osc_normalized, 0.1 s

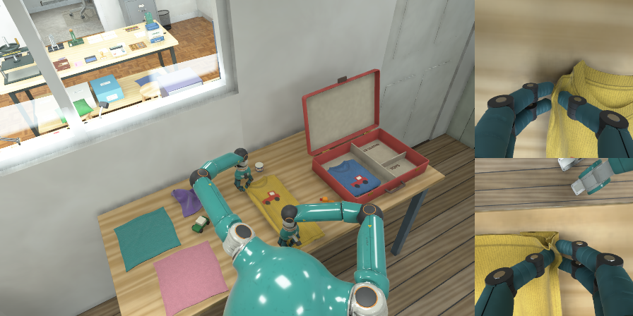R 307 137 31, 1 0 -100, -87 49 -1, 0, tips 0 -7 144, 12 10 145, -12 9 145. L 514 509 28, 0 0 -100, 88 -48 0, 4, tips 0 12 144, 12 -8 145, -12 -9 145. Base. Camera -453 -215 1334, 59 45 -67, 54 -83 -9

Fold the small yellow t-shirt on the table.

[-0.007, 0.002, 0.002, 0.000, 0.000, 0.000, 0.27, 0.000, -0.017, -0.001, 0.000, 0.011, 0.000, 0.000, 0.012, 0.000, -0.008, 0.002, 0.002, 0.006, 0.003, -0.007, 0.28, 0.000, 0.019, 0.002, 0.000, -0.014, 0.000, 0.000, -0.014, 0.000, 0.000, 0.000, 0.000]
